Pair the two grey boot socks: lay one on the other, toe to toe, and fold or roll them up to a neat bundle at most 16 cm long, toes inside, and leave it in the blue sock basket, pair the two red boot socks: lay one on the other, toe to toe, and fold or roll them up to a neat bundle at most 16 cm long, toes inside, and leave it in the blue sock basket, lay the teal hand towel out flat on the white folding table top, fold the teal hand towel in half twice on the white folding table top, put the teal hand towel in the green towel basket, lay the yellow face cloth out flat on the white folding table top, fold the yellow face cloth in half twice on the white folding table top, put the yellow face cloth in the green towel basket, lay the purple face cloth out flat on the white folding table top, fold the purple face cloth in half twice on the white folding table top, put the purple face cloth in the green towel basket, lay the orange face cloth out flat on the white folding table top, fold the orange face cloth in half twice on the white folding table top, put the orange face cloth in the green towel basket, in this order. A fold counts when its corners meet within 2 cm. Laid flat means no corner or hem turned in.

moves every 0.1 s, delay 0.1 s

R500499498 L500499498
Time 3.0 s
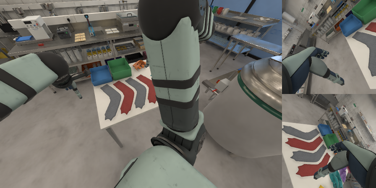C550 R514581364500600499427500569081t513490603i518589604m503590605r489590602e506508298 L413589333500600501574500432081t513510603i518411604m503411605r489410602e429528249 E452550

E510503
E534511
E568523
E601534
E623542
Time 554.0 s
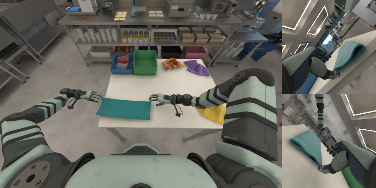C556 R517642330444582514421443521051t513507604i518570605m503571605r489571602e584559302 L421644338568574500426568499050t512492605i517430606m503430606r490429602e381591279 E500556

R500500499500500500500
R500500499 L501499499500500500500
hold
hold
R503498498500501499500 L501501498
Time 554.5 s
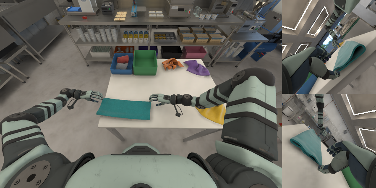C556 R517642330445582514421443521051t513507604i518570605m503571605r489571602e584559302 L421644337568573500427568499050t512492605i517430606m503430606r490429602e381591279 E500556

R506496497500503498500 L501503497500501500500
R510493496499506495500 L501506496500502499500
R514490496498508493500 L502509495500502498500
R518487495497510491500 L503511494500503498500
R520485495496512490500 L503511494500503498500
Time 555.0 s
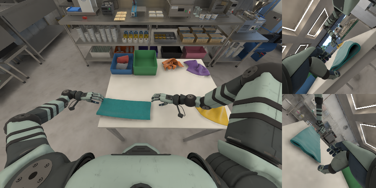C556 R522639328453587517419450530051t513507604i518570605m503571605r489571602e585552300 L421648336570572498428570501050t512492605i517430606m503430606r490429602e382594279 E500556

R521483495496513491500 L503508495500503499500
R521483495495512492500 L503507495
R521482495495512492500 L504506496501501500500
R520482496495512492500 L504505497501501500500
R520482497495512493500 L505504498500501500500
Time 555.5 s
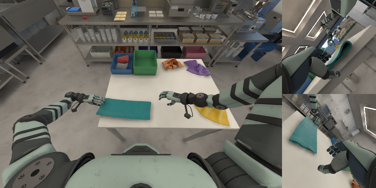C556 R533631326472594518421467552051t513507604i518570605m503571605r489571602e585534290 L423652334571571496429571504050t512492605i517430606m503430606r490429602e384599280 E500556

R520482497495512493500 L506504499500501500500
R518482497495511493500 L507503500500501500500
R515484497496509494500 L506501500500501500500
R511488498497506496500 L504500499
R507493499498504497500 L503499499
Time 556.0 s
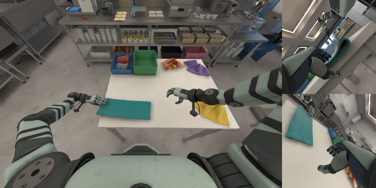C556 R543622325486598514430480568051t513507604i518570605m503571605r489571602e578519279 L425654334571571494430571505050t512492605i517430606m503430606r490429602e386600282 E500556

R504497499
hold
R501499499
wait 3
L500500499
hold
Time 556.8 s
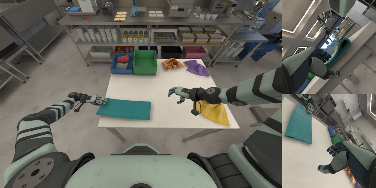C556 R544621325488598513431483570051t513507604i518570605m503571605r489571602e576516277 L426654334571571495430571505050t512492605i517430606m503430606r490429602e386600282 E500556

hold
hold
hold
L501500499
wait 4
L500499500
L498500500500501500500
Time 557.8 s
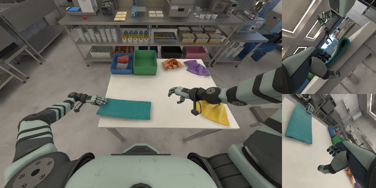C556 R544621325488598513431483570051t513507604i518570605m503571605r489571602e576516277 L426655334571571494430571505050t512492605i517430606m503430606r490429602e386600282 E500556

L496500499
L495499499
L495499500
L496500500
L497500499
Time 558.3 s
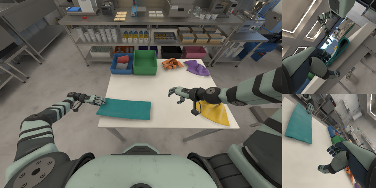C556 R544621325488598513431483570051t513507604i518570605m503571605r489571602e576516277 L423655335571571494430571506050t512492605i517430606m503430606r490429602e387601282 E500556

hold
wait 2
L502499499
L504499498
L507499498
L508499498501500501500
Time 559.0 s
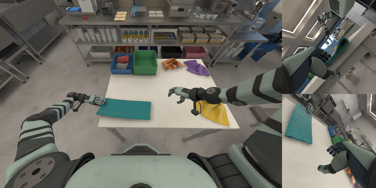C556 R544621325488598513431483570051t513507604i518570605m503571605r489571602e576516277 L423655334571571494430571506050t512492605i517429606m503429606r490429602e387602282 E500556

L507500498
L506500499
L505501499
L503502499
hold
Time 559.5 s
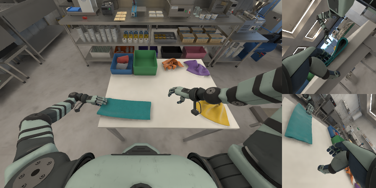C556 R544621325488598513431483570051t513507604i518570605m503571605r489571602e576516277 L426655334570571494429570507050t512492605i517429606m503429606r490429602e387601283 E500556

hold
L501500499
Li500501499
hold
Lm501501499
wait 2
L500500499
Li500501501m500501500
hold
L501500499
hold
Lm500501501
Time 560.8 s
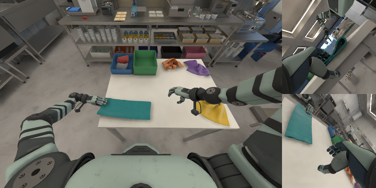C556 R544621325488598513431483570051t513507604i518570605m503571605r489571602e576516277 L426656334570571494429570506051t512492605i518429606m504429605r490429602e387601283 E500556

Lm500502501
Li501502500
L500500499
L499500499
L497500499
L495500499500499500500i500502500
L494500499m499502499
L494500499499500500500
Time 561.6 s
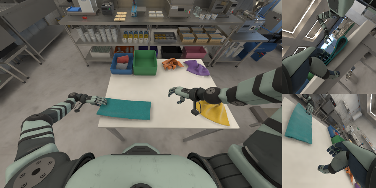C556 R544621325488598513431483570051t513507604i518570605m503571605r489571602e576516277 L424656334570571495429571506051t512492605i518429606m504429606r490429602e387602282 E500556

L495500499i499502499
L497500499500500500500
L499500500m500502500
Li500502500
L500500499
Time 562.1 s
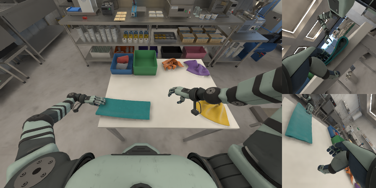C556 R544621325488598513431483570051t513507604i518570605m503571605r489571602e576516277 L423656335571570494430571506051t512492605i517429605m503429605r490429602e387603282 E500556

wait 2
L501499499m501502500
L501497499500500500500i500503501
L502494499
L503493499500500499500
L504492499500500498500i500501500
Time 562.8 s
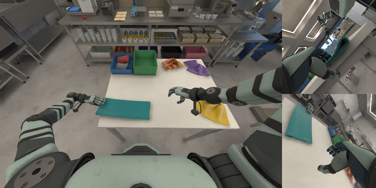C556 R544621325488598513431483570051t513507604i518570605m503571605r489571602e576516277 L423655334571570494430571505049t512492605i518431606m504431605r490429602e387602282 E500556

L506493499500500498500i500498500m500499500
L508495499500500498500
L509496499500500498500
L508497499
L506498499500500499500
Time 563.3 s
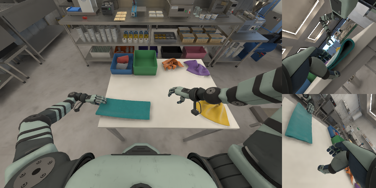C556 R544621325488598513431483570051t513507604i518570605m503571605r489571602e576516277 L426652335574568494433574505050t512492605i518430606m504430605r490429602e386601281 E500556

hold
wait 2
Lt500496500i500503500m500503500r500503500
L500499499t500495500i500504500m500505500r500505500
L499498499t500495500
Lt500495500i500505500m500505500r500505500
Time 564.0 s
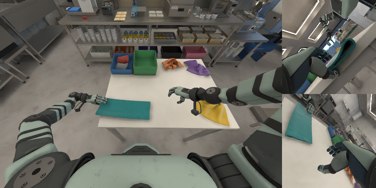C556 R544621325488598513431483570051t513507604i518570605m503571605r489571602e576516277 L427652334574567494433574505045t512490605i518432606m504432605r490431602e386601281 E500556

Lt500496500i500506500m500505500r500505500
L500498499t500496500i500506500m499505500r500505500
L499498499t500496500i500507500m499505500r500505500
Lt500496500i500507500m500505500r500505500
L500499499t500496500i500507500m500505500r500505500
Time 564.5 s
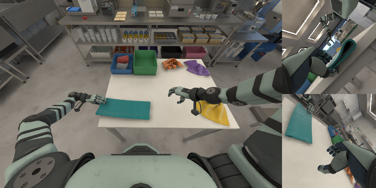C556 R544621325488598513431483570051t513507604i518570605m503571605r489571602e576516277 L427652335574567494433574505032t513484605i518440606m503440605r490439602e386601281 E500556

L500498499t500496500i500507499m500505500r500505500
L499498499t500495500i500507499m500505500r500505500
Lt500495500i500506500m500505500r500505500
L500499499t500495500i500505500m500505500r500505500
L500498499t500495500i500505500m500505500r500505500
